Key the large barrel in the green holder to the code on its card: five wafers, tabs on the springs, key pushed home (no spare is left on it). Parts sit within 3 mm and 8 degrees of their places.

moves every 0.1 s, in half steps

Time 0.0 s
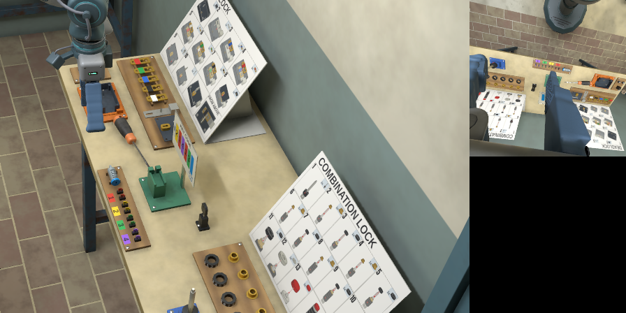C543 R454775565501600500475500597090e364681560

R497498501500500500475
R499510508500500496500
R501530522499498487500
R502552540499496478500
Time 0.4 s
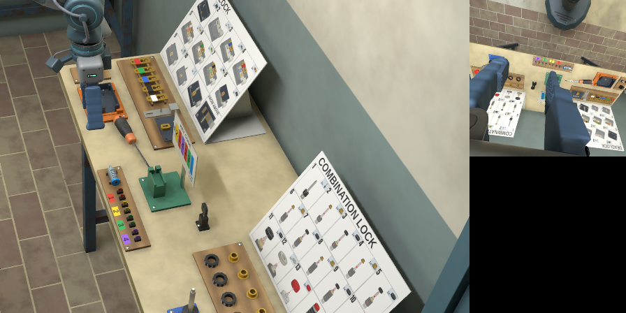C543 R455780568507600499474502596065e363681561

R504572554502496470500
R506586564504494467500
R507594569507494466500
R506598570511494465500
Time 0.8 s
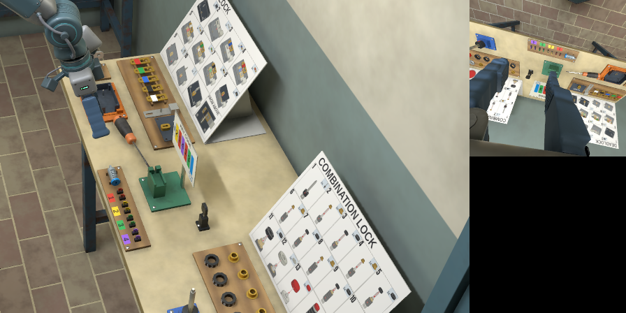C543 R457799582530595503471506595065e362681563

R505598572515492467500
R505596572517492471500
R507596573518494473500
R505596572521496477500
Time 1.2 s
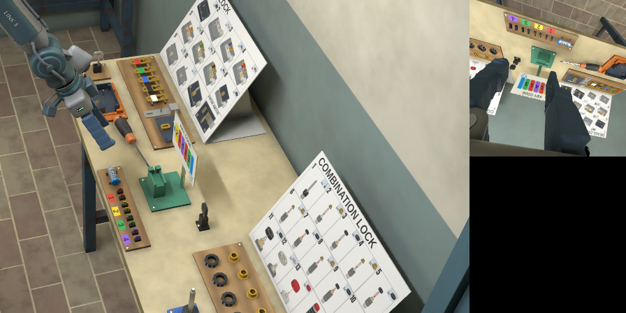C543 R459820597548586516467501594065e375684569

R503596578523496477500
R503598578527496479500
R504602570530498483500
R506600555525498487500
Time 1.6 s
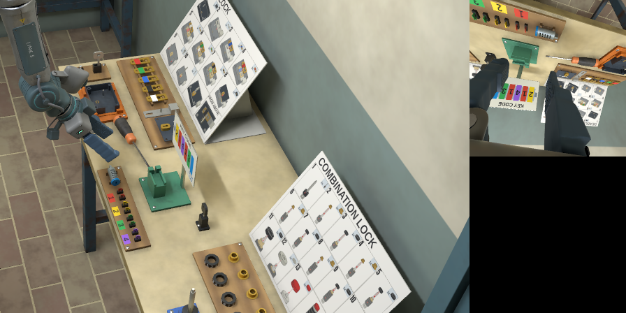C543 R460839612557576530465489593065e399699582

R508598536516498494500
R508584521509500500500
R507564510503500503500
R503538503
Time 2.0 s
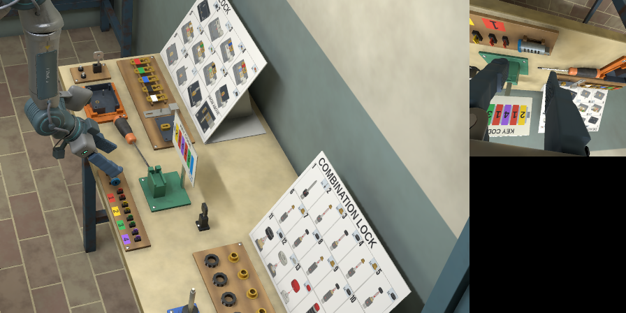C543 R462859618558573536464483592065e416716591

hold
hold
hold
R499498497
hold
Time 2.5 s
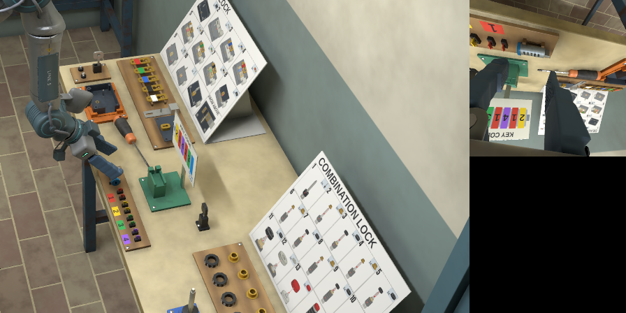C543 R462860618558573536464483592065e417718591

R499496497
hold
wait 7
R496498498
hold
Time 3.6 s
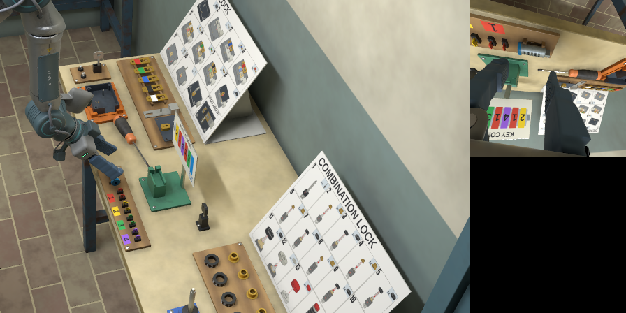C543 R462859617558573536464483592065e417718591

hold
hold
R501510503
R505524504
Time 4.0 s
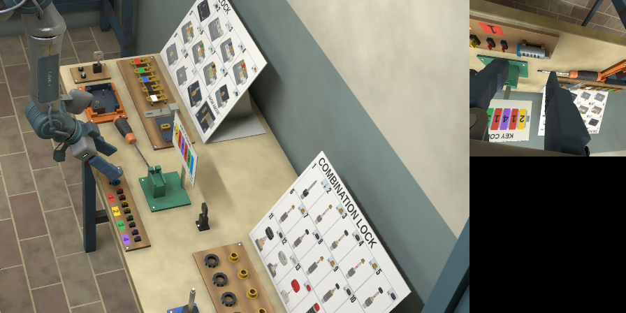C543 R462861618558573536464483592065e418719591

R505530504
R500526500
R498520499
R499516497
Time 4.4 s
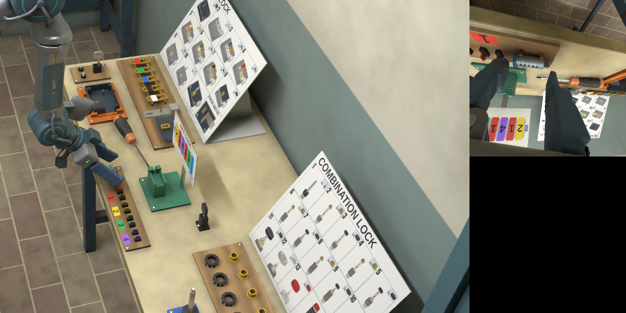C543 R463867618558573536464483592065e421725593

R499512497
R500506496
hold
R499498497
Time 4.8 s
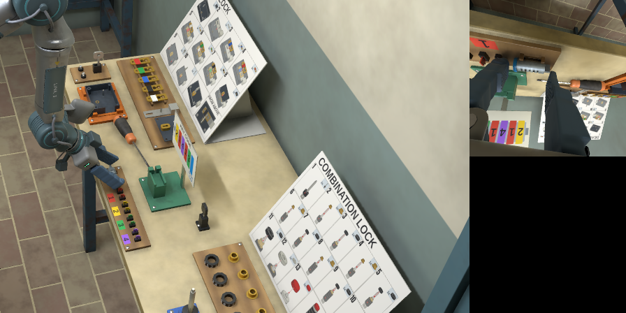C543 R463869618558573536464483592065e423727593

R498498499500502500487
hold
R498498499500500500500
hold
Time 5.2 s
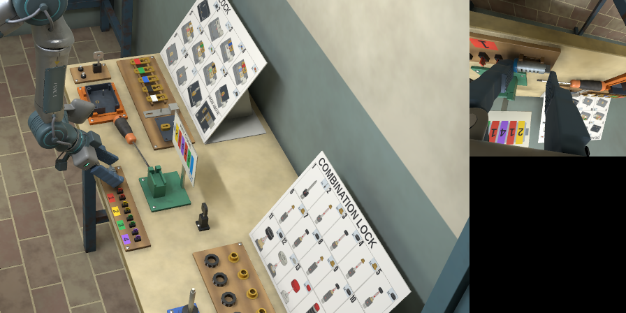C543 R463869618558573536465483592058e423727594

hold
hold
R499476497500500500492
R503452497
R521440492
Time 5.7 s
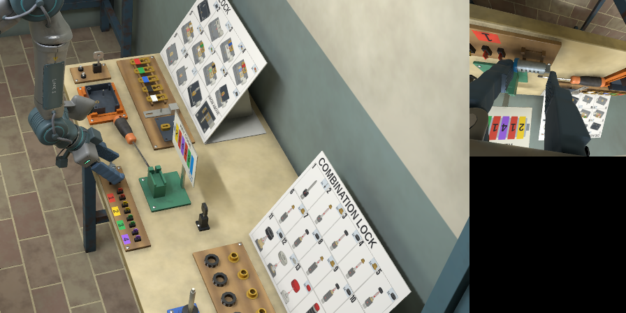C543 R464864618558573536465483592058e420722592

R544442485
R564452478
R577464475
R581474475
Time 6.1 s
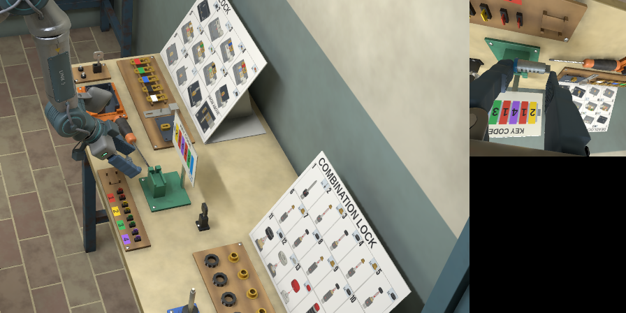C543 R477854614558573536465483592058e417715584

R579480476
R566492479
R549502484
R527502492
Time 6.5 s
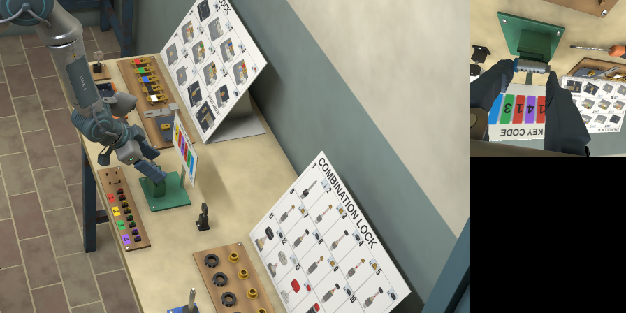C543 R491853609558574536465483592058e420717578

hold
hold
hold
hold
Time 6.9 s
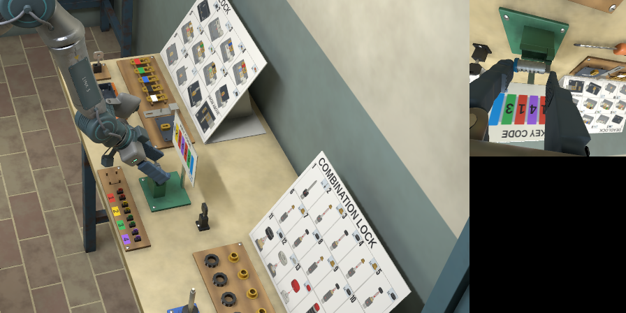C543 R493853609558573536465483592058e421717578

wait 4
R496500498
R497502497
R497506497
R498508499
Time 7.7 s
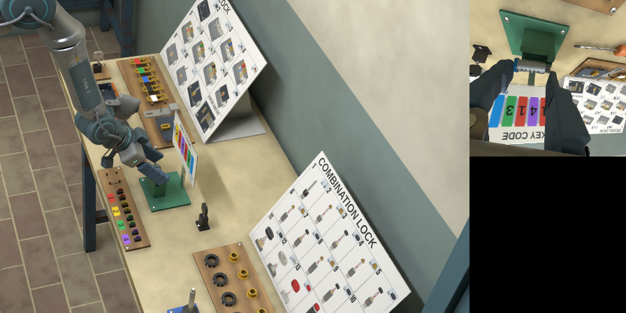C543 R492854609558573536465483592058e422718578

R498508499
R498508499
R498508499
R497508501
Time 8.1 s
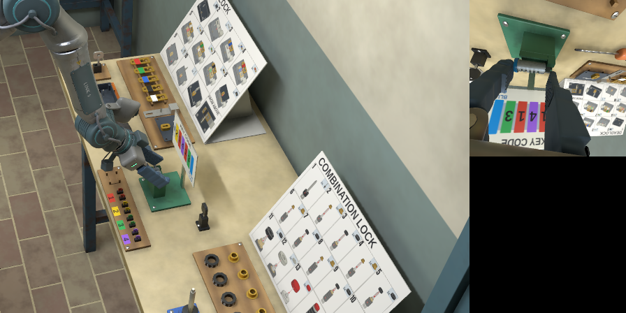C543 R493857609558573536465483592058e423720578

R497506501
R497504501
R498502499
hold
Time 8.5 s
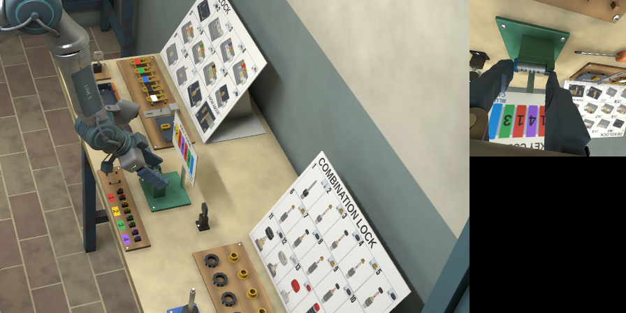C543 R492858609558573536465483592058e424721579

hold
hold
R497498501499498502510
R497498501499498502507
R498498499500500500500
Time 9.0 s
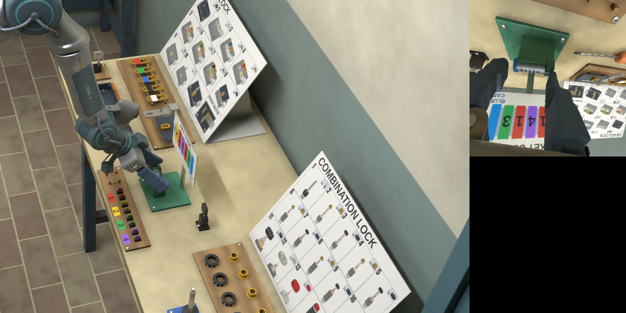C543 R492858609557574536464483592068e424721579

hold
hold
hold
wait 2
R497480501
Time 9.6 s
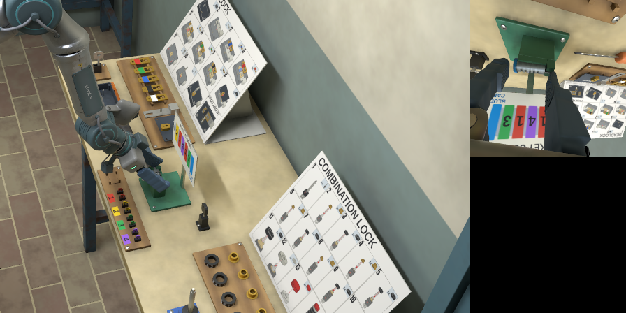C543 R492858609557574536464483592065e424721579

R495462502501500498500
R486450492501502492500
R475452478502502486460
R471474463502502475460
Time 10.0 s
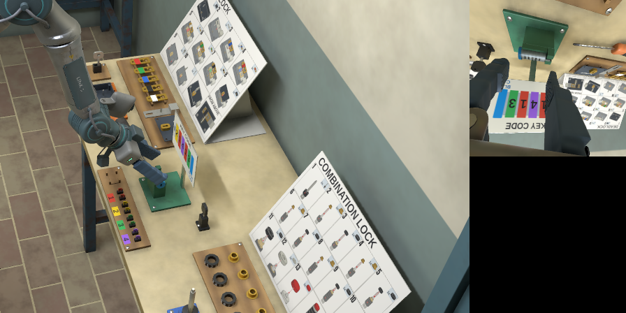C543 R490850607562570536464484592065e419715577

R470502454503502469460
R474524449502502466500
R481532450503504464500
R483536451503504464500
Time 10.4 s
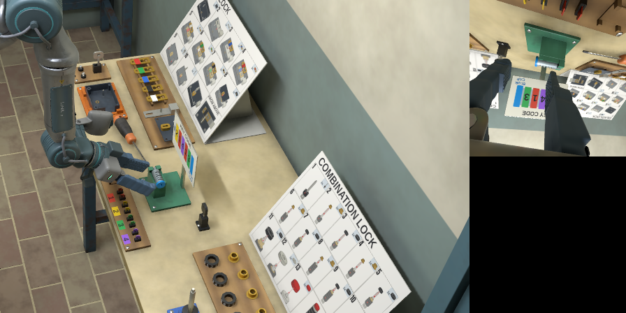C543 R485853597577553536463491592053e427725573

R483536451503504464460
R480534452505502465479
R479534453504502467500
R483536464502502477500
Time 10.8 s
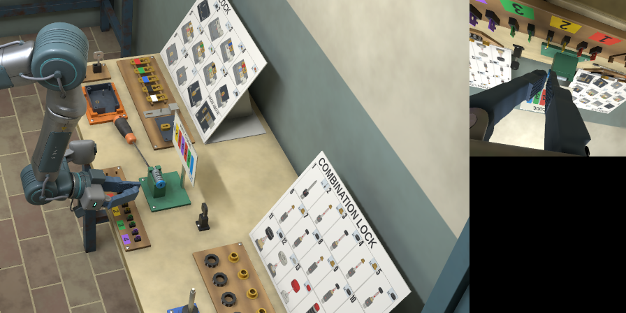C543 R481861586588531535463499593004e440747565

R488536477501502487500
R493522490
hold
hold
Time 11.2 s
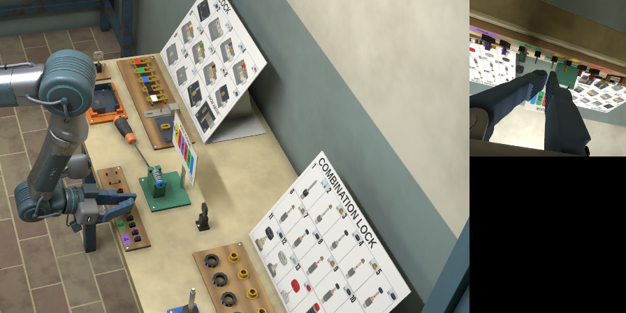C543 R480866583590526535464500593004e443757561

hold
hold
hold
hold
R499498502
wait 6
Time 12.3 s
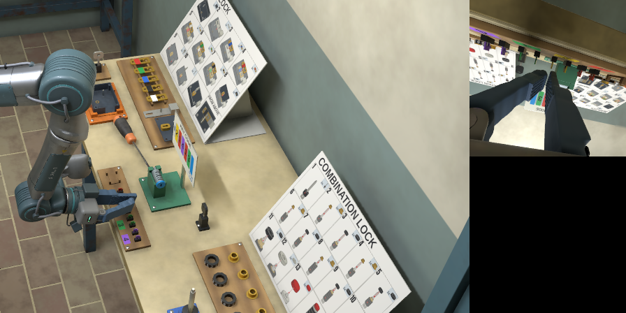C543 R480866583590526535464500593004e443757562

R496504500
R496512500
R496514500
R497510501
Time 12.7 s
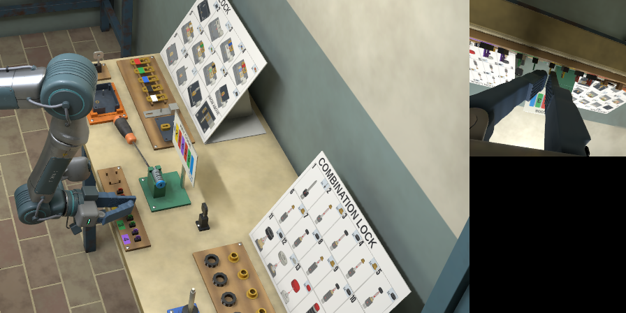C543 R480868583590526535464500593004e443760562

R498508499
hold
R498500499
R498498499501500498495
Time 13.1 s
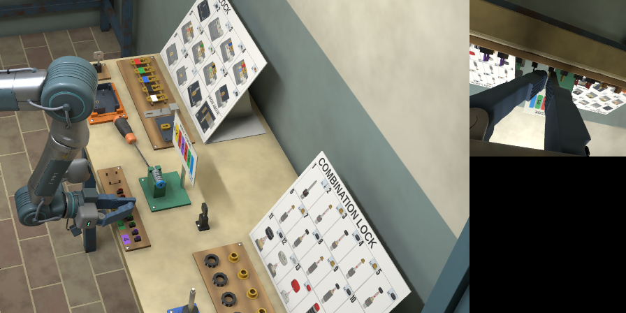C543 R480870583590526535464500593004e443761561

hold
hold
hold
hold
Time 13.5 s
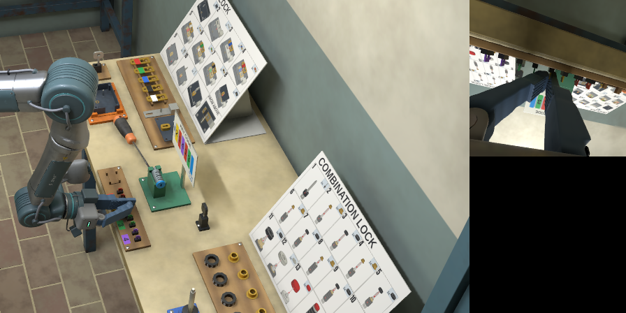C543 R480870583590525535464500593001e444762561

hold
hold
R499478502
R500458504
R504440515
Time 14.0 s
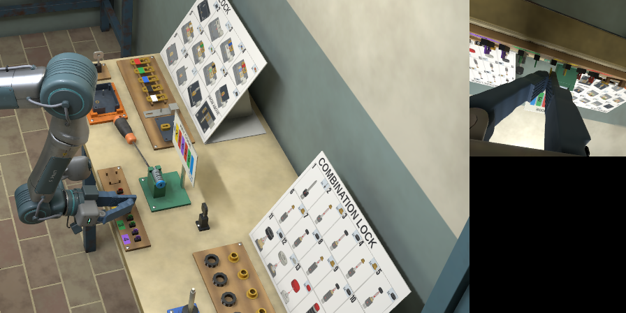C543 R480866583590525535464500593000e443757561

R514436532502500501500
R527446558505498502500
R537460574507498503500
R545472577506498501500
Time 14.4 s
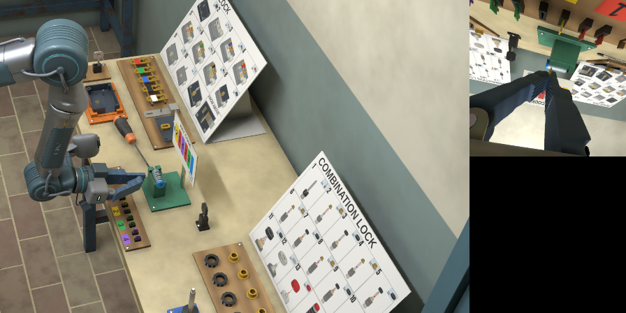C543 R486855594589526537463496593000e438744572

R546478569504498500500
R543488545
R537498525502500501500
R522502510
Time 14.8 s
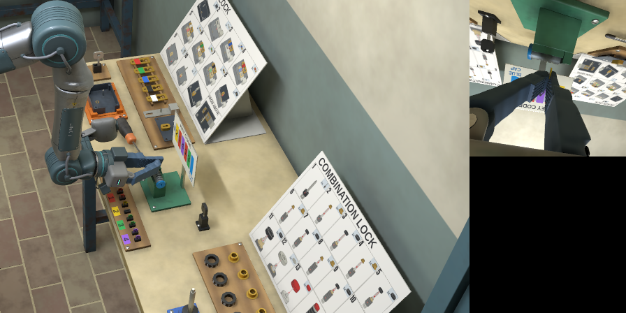C543 R495852605589525538463494593000e435742580

hold
hold
hold
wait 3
R497498497
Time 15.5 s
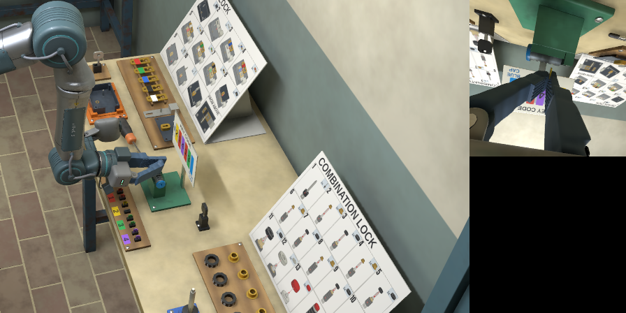C543 R496853606589525538463493592000e435742581

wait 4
R497496501
hold
hold
hold
R498498499
